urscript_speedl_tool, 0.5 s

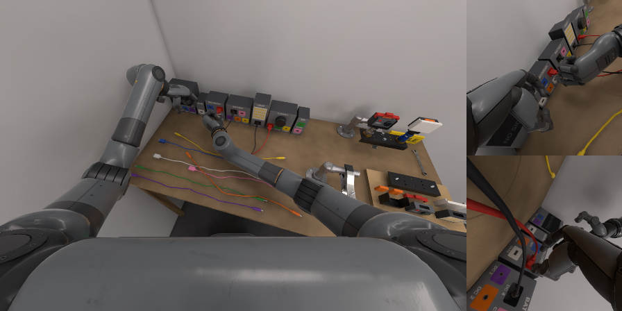R -78 527 559, 29 13 95, -95 -2 30, 13, tips 25 25 124, 26 75 125, 6 35 77, -12 33 68. L -206 493 556, 6 100 1, -76 5 -65, 14, tips 17 -24 108, 26 -65 110, 6 -44 75, -13 -41 66. Base. Head 0 58. Camera 1441, 0 85 53, 100 0 0

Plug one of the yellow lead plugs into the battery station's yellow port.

speedl(in_tool([-0.062, 0.000, -0.077, 0.00, 0.00, 0.00]), a=5) # right
rq_move(220) # right
set_thumb([0.000, 0.000, 0.000]) # right
set_index([0.000, 0.000, 0.000]) # right
set_middle([0.000, 0.000, 0.000]) # right
set_ring([0.000, 0.000, 0.000]) # right
speedl(in_tool([-0.040, 0.114, 0.060, 0.04, -0.08, -1.14]), a=5) # left
rq_move(225) # left
set_thumb([0.000, -0.004, 0.000]) # left
set_index([0.001, 0.000, -0.002]) # left
set_middle([0.000, 0.002, 0.002]) # left
set_ring([0.000, 0.000, 0.000]) # left
set_base([0.000, 0.000, 0.000])
set_head([0.00, 0.00])
